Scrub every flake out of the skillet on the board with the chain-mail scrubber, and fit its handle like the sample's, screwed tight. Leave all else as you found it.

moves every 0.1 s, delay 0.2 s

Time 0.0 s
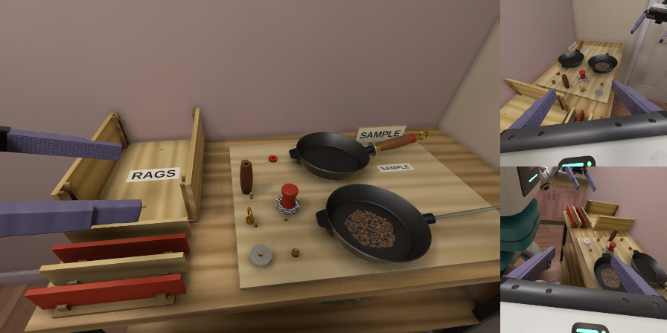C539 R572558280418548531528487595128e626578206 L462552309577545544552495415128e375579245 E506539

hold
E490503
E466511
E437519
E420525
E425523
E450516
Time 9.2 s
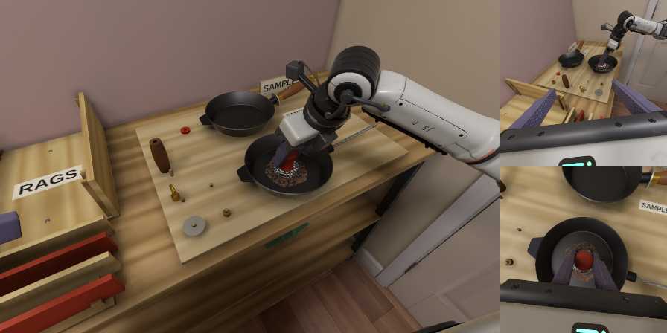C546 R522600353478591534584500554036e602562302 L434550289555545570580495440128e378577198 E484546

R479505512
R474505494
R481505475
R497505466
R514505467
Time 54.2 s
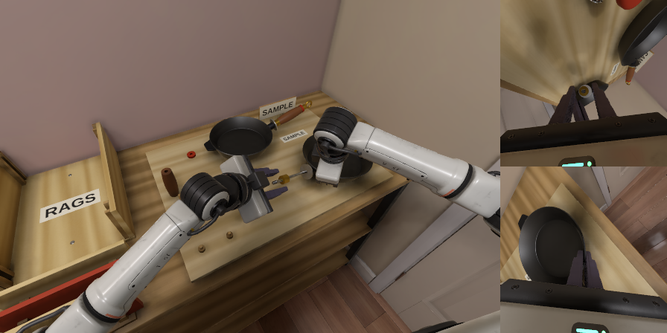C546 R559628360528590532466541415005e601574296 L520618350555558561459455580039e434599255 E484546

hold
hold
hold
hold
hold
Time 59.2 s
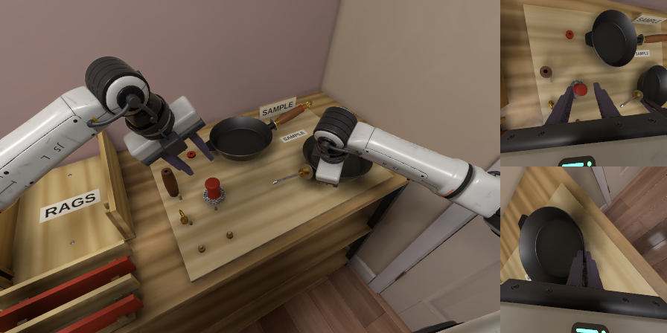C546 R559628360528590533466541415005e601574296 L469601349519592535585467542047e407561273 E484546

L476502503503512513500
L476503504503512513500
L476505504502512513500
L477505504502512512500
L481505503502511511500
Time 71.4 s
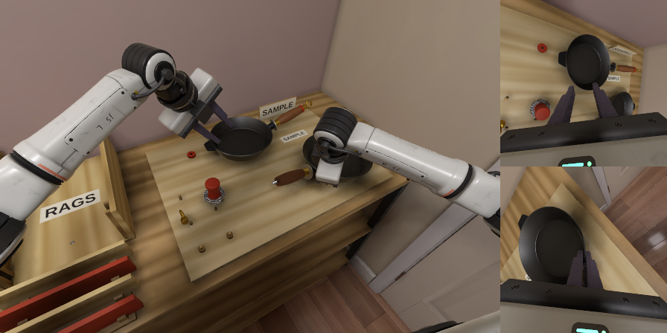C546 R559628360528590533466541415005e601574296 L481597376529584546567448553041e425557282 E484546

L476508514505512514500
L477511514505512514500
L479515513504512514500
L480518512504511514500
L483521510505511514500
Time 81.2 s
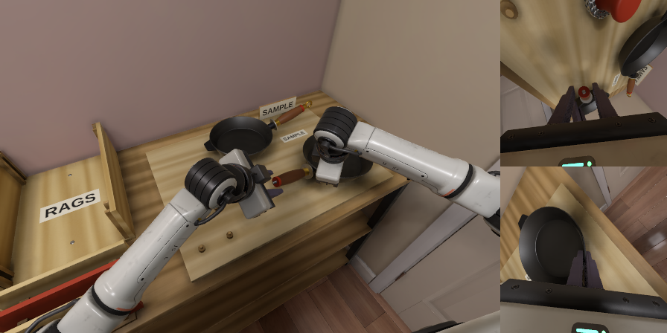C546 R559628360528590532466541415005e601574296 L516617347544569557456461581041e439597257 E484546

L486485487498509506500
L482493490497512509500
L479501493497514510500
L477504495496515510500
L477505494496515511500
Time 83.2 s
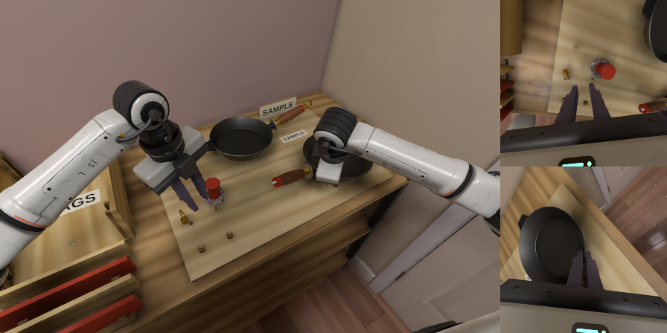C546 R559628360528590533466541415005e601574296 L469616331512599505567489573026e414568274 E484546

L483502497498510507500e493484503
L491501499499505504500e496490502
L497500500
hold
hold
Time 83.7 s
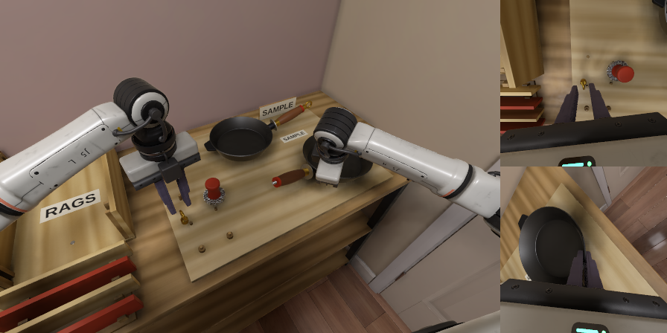C546 R559628360528590533466541415005e601574296 L460617330500600500580500560026e411562275 E484546

L500509500
L500518500
L500522500500501500500
L501521500
L501518499
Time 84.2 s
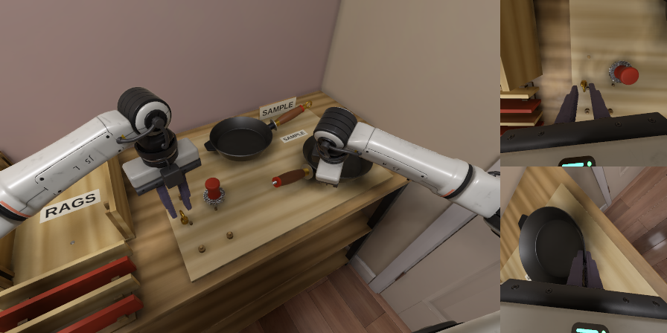C546 R559628360528590533466541415005e601574296 L460623330500600500580500560026e411565274 E484546

L501512500
L500506501
L500502500
hold
hold
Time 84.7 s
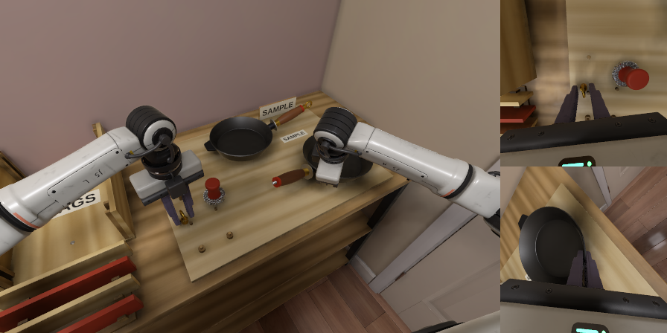C546 R559628360528590533466541415005e601574296 L461628330500600500580500559026e412567273 E484546

L500500500500500500474
hold
hold
hold
hold
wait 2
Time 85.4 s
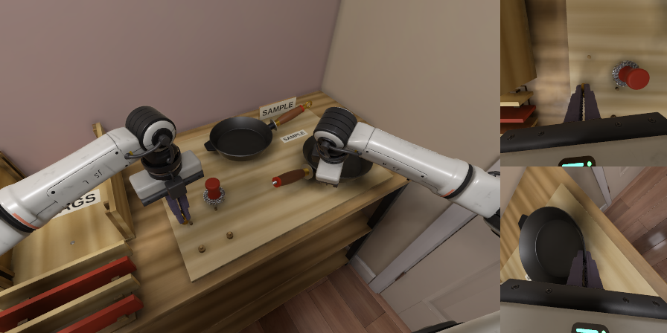C546 R559628360528590533466541415005e601574296 L461628330500600500580500560006e412567273 E484546

hold
L502489501500500499500
L504479501501499497500
L512482503504497491500
L521492504506496486500
L524497505507496483500
L525497506508496483500
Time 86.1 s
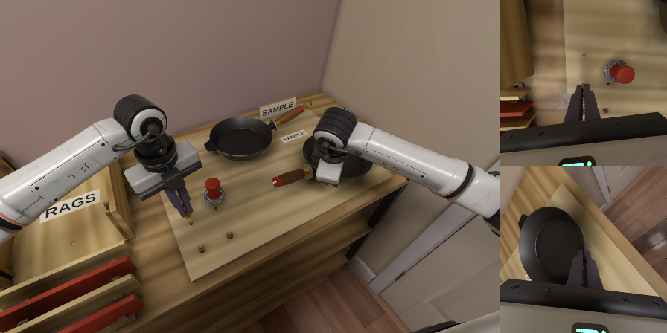C546 R559628360528590532466541415005e601574296 L466622331512599506577487562006e409567271 E484546

L525496505508496483500
L525496505508496483500
L523496506508496483500
L524496506508496483500
L524495505507496483500
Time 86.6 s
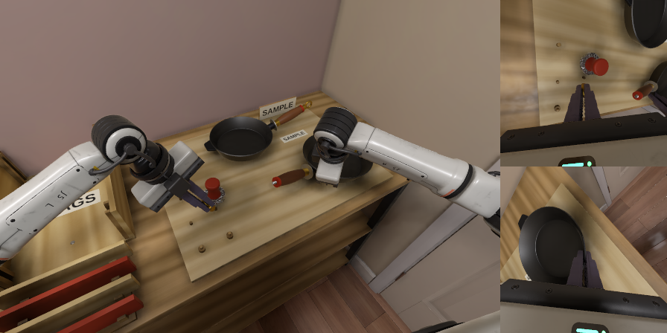C546 R559628360528590532466541415005e601574296 L479620334542588522563455563006e404577262 E484546

L523495505507496483500
L522495506508496483500
L522495505508496483500
L522494505508495483500
L522493505508495483500
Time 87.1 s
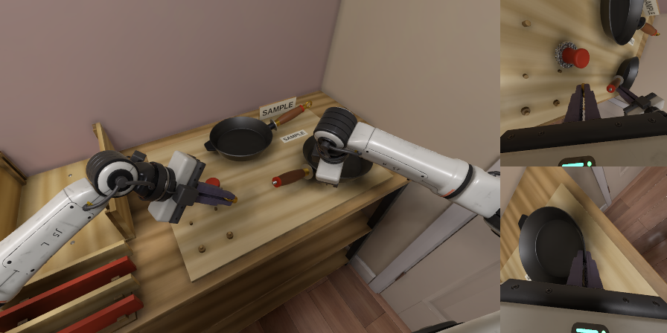C546 R559628360528590532466541415005e601574296 L492617336565566537539429559006e404588252 E484546

L523493505508496483500
L522493505508496483500
L523495506508496483500
L523496507507496485500
L520499509505497490500
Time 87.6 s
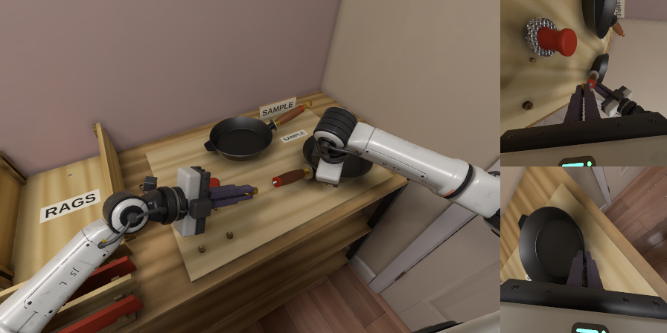C546 R559628360528590532466541415005e601574296 L504613339578536551508413549006e411599243 E484546

L516502509
L509503505500500499500
L503501502
hold
hold
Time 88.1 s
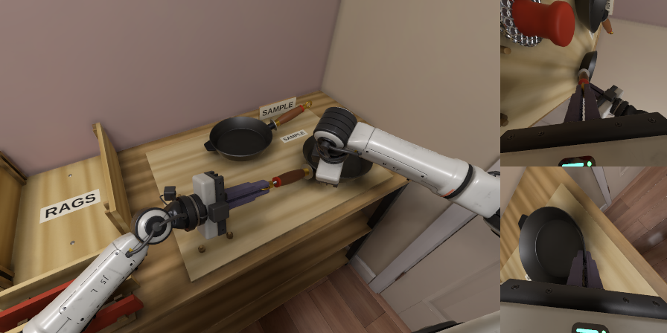C546 R559628360528590532466541415005e601574296 L511614343580526554499411546006e417602243 E484546

L501500501501499500500
L501500502
L502501502
L503501503
L504501503
L504501503
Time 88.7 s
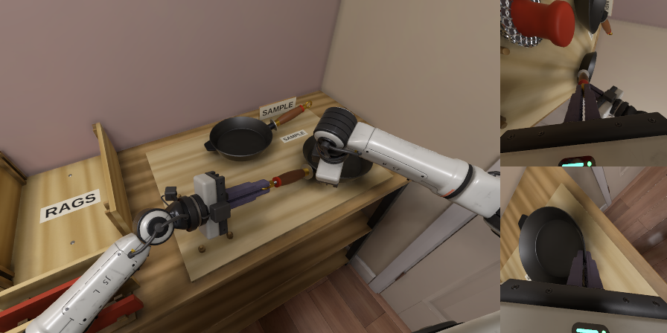C546 R559628360528590532466541415005e601574296 L512614343579526555498411545006e418602243 E484546

L504502503
L504502503
hold
hold
L503501502
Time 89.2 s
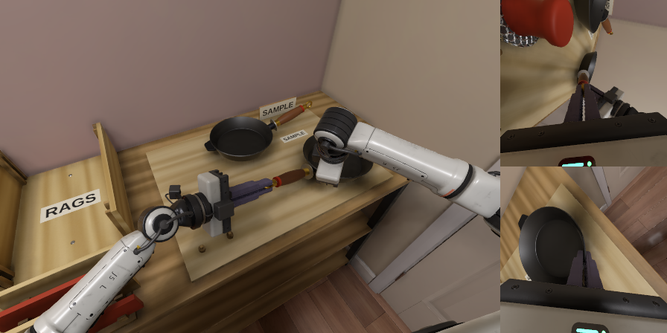C546 R559628360528590532466541415005e601574296 L513614345580526555498411545006e420602244 E484546

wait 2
R499501499 L501501500
L498500498
L496499496
L494498496
L494498497
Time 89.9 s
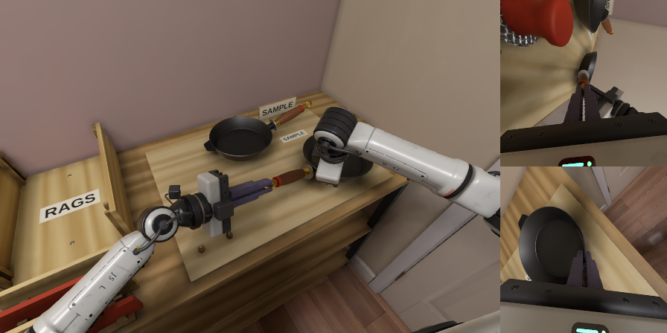C546 R558628360528590533467541415005e601574296 L513614344579526555498411545006e419602243 E484546

L495498498
hold
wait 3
L501501500
L502501500
L502501501
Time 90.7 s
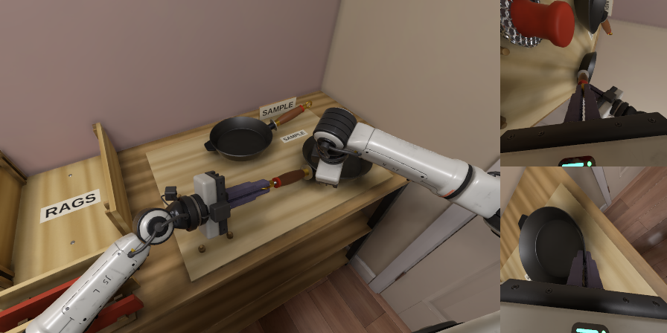C546 R558628360528590533467541415005e601574296 L511614343579526555498411545006e418602243 E484546

L503501502499500500500
L504501503
L504502503
L504502503
L505502504
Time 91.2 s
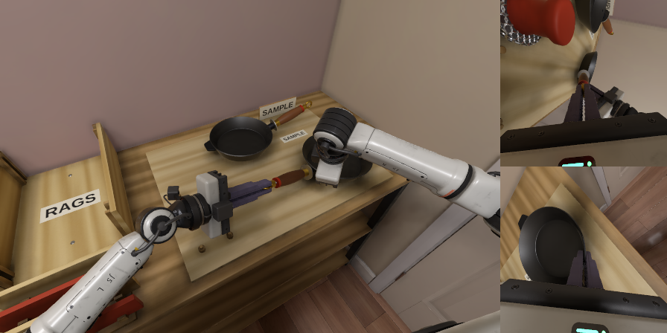C546 R558628360528590532466541415005e601574296 L513614344579526555498411545006e419602244 E484546

L505502503
L504502502500500500500
hold
hold
L501501500
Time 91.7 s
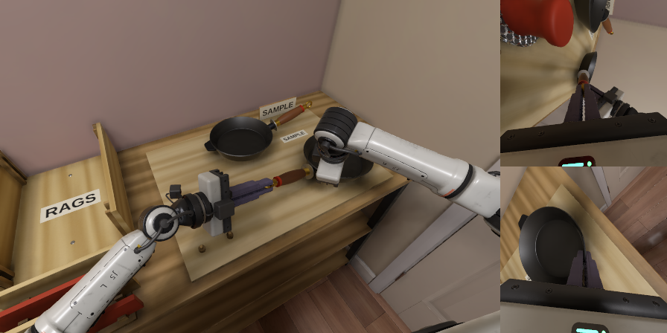C546 R559628361529590532466541415005e601574296 L513614345580526555498411545006e420602244 E484546

L499501498
L497500496
L495499495
L495499496
hold
L496499498
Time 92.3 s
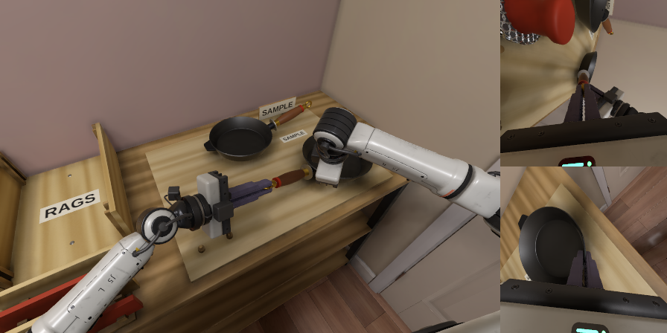C546 R558628360528590533467541415005e601574296 L513614344579526555498411545006e419602243 E484546

hold
hold
L501500501
L502501502
L503501503
L504502503
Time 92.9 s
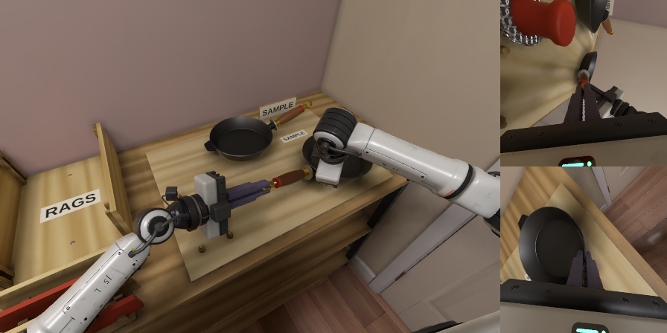C546 R558628360528590532467541415005e601574296 L512614343580526555498411545006e419602243 E484546

L504502504
L505502503
hold
hold
hold
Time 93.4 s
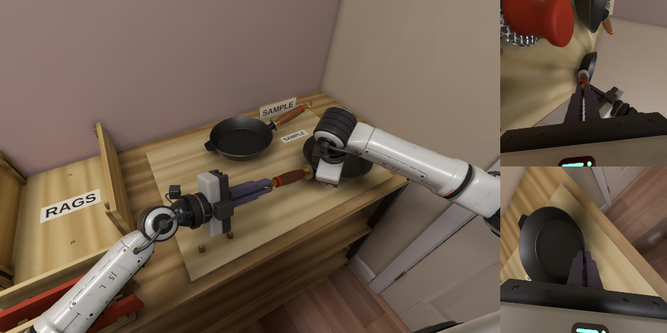C546 R559628360529590532466541415005e601574296 L513614345580526555498411545006e420602244 E484546

L501501500
L498500498
L496500496
L494499495
hold
hold
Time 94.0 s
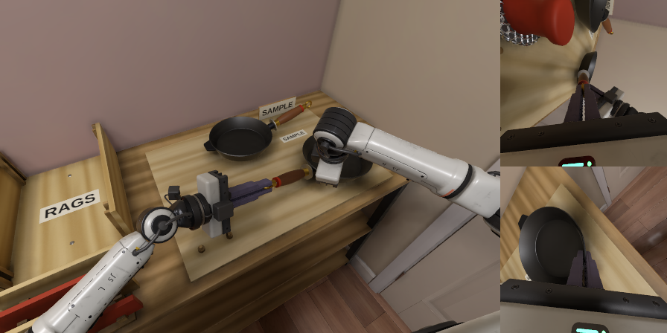C546 R558628360528590533467541415005e601574296 L512614344579526555498411545006e419602243 E484546

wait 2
L500500500
hold
L501500501
L502500502
L504501503501500500500
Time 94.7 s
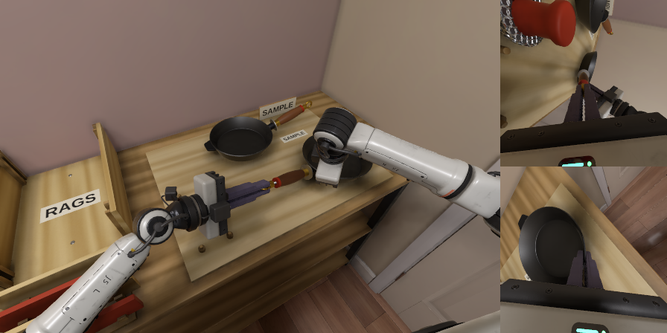C546 R558628360528590532467541415005e601574296 L512614343580526555498411545006e418602243 E484546

L505502503
L505502503
L505502503
L505502503
hold
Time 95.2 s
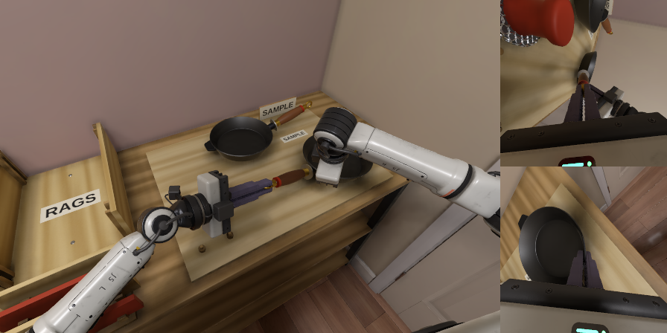C546 R559628360528590532466541415005e601574296 L513614344580526555498410544006e420602244 E484546

hold
L501501500
L499500498
L496499496
L495499495
L495499496
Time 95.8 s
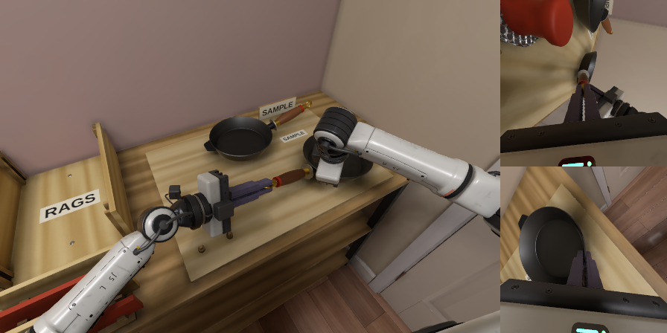C546 R558628360528590533467541415005e601574296 L513614344579526555498410545006e419602243 E484546

hold
hold
hold
L500500501
hold
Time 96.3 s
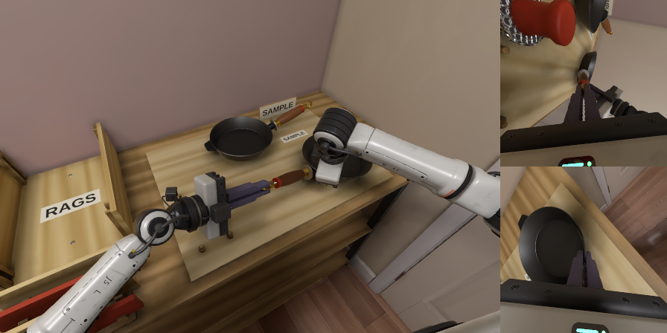C546 R558628360528590533467541415005e601574296 L512614343580526555498410545006e418602242 E484546

hold
L501500501499500501500
L503501502
L505501503
L504502503
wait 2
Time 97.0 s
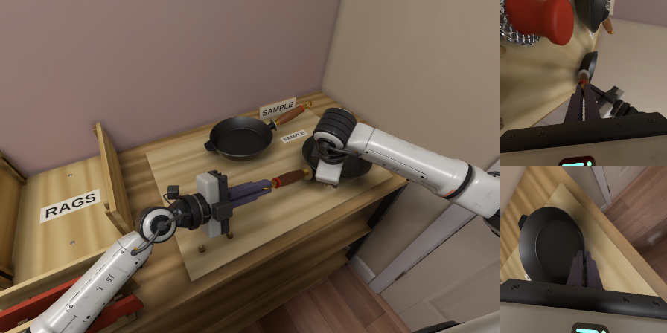C546 R558628360528590532467541415005e601574296 L513614344579526555499411545006e419602243 E484546

L501500501517506512500
L501500501535512525500
L501500501542514529500
L502500501543515530500
L502499501543515530500
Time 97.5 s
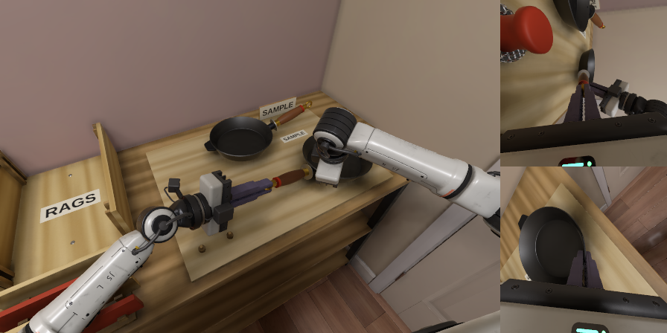C546 R558628360528590532466541415005e601574296 L513614344579526555524404512006e416599246 E484546

L502499500542515529500
L502499500542515529500
L502499500543515530500e490488510
L502499499542515530500
L502499499542515529500
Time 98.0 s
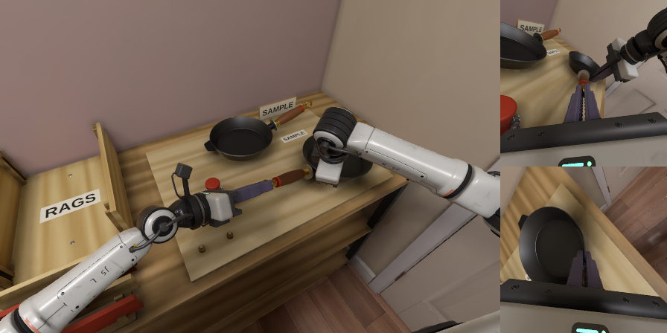C546 R559628360528590532466541415005e601574296 L513614344579526555560453435006e411594250 E484546

L502499499542515529500
L502499499542515529500
L502499499542515529500e494487509
L502499499542515529500
L502499499542515529500
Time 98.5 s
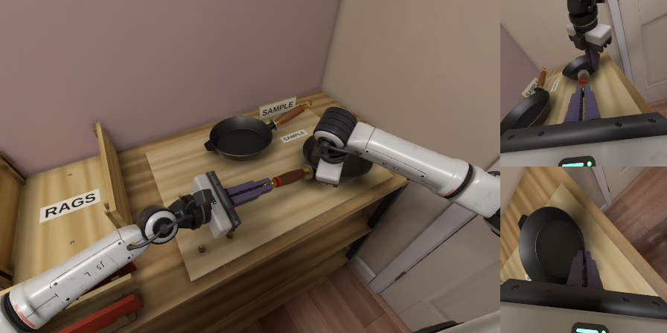C546 R559628360528590532466541415005e601574296 L513614344580526555539547421006e407588254 E484546

L502500499542515529500e496490508
L502500499542515529500
L502500498542515530500
L502500498542515530500e497492505
L502500498539514527500
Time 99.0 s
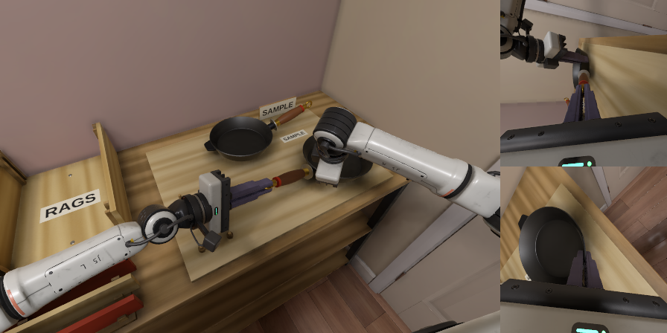C546 R559628360529590532466541415005e601574296 L513614344580526555481596481006e405583258 E484546

L502500499524509517500e499496503
hold
hold
hold
L502501498500501500535
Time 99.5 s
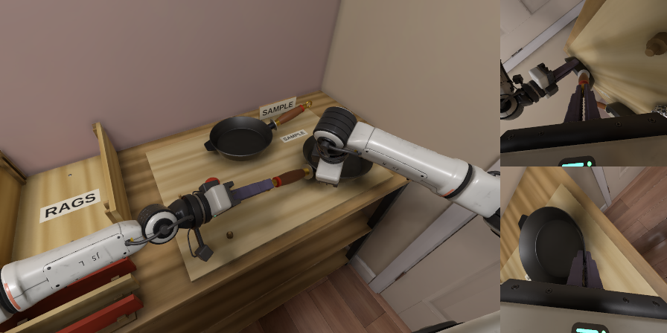C546 R559628360529590532466541415005e601574296 L513614344580526555453583529006e404581259 E484546

hold
hold
hold
hold
hold
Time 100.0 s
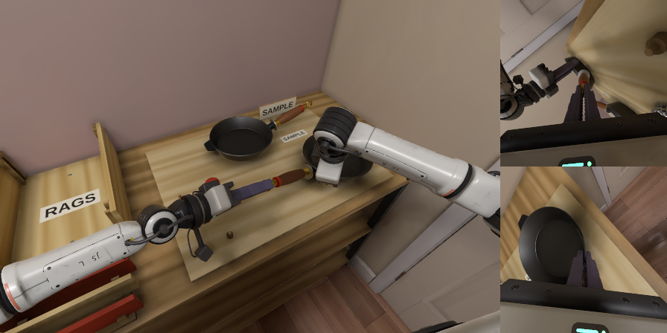C546 R559628360529590532466541415005e601574296 L513614344580526554453583530016e404581259 E484546

hold
hold
L500499501490497494500e498492505
L500499501472491482500e497486509
L500499501461487473500e497486509
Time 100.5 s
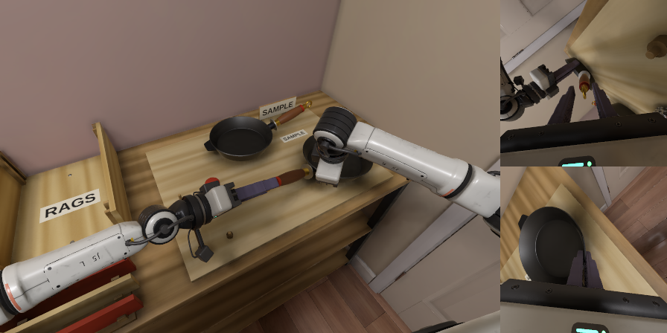C546 R559628360529590532466541415005e601574296 L514614344580526554456586524041e404580260 E484546

L500500500458486470500
L500500500457486471500
L500499500457486471500
L500499501458486471500
L500501500457486471500
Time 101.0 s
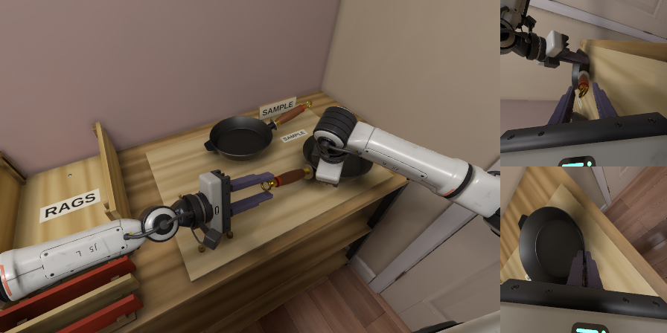C546 R559628360529590532466541415005e601574296 L514614344580526554510583446041e403574263 E484546

L500500500457486471500
L500499500458486471500
L500500500458486470500
L500500501458486470500
L500501501458486471500
